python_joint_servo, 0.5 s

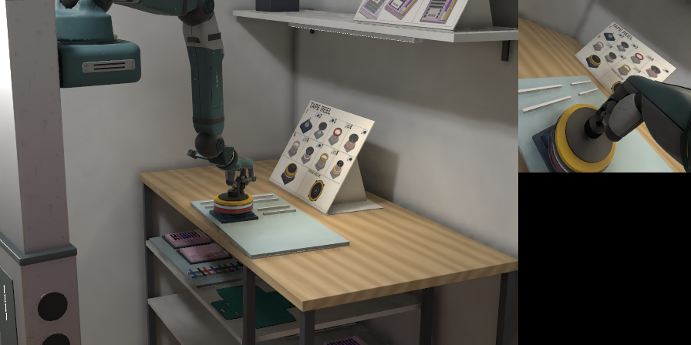R joints -21 90 88 -50 10, 571 218 82, 22 19 -96, 94 21 26, 0, tips 21 44 80, 18 46 124, 6 44 74. Torso joints 937. Camera -561 -1610 675, 53 81 -24, 84 -54 0
arm.servo_j([-0.365, 1.573, 1.530, -0.874, 0.177])
arm.gripper.move(0.000)
arm.move_thumb(0.021, 0.044, 0.080)
arm.move_index(0.018, 0.046, 0.124)
arm.move_middle(0.006, 0.044, 0.074)
torso.move(0.937)

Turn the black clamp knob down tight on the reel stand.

arm.servo_j([-0.353, 1.595, 1.510, -0.864, 0.176])
arm.move_thumb(0.021, 0.045, 0.081)
arm.move_index(0.016, 0.053, 0.126)
